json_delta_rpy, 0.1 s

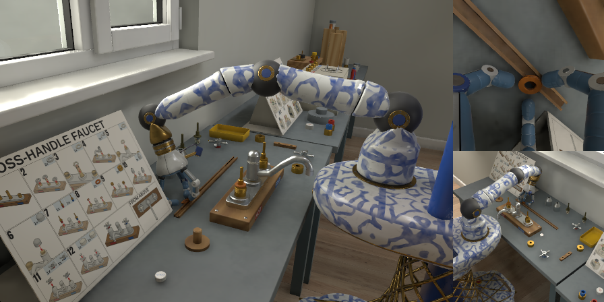R 561 170 8, -44 5 -90, -27 94 19, 37, tips 0 -27 132, 23 13 133, -23 13 133. Base. Camera 127 1008 556, 33 -86 -38, -93 -37 5

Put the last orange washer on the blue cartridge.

{"arm": {"position": {"x": 0.1, "y": 0.0, "z": -0.3}}}
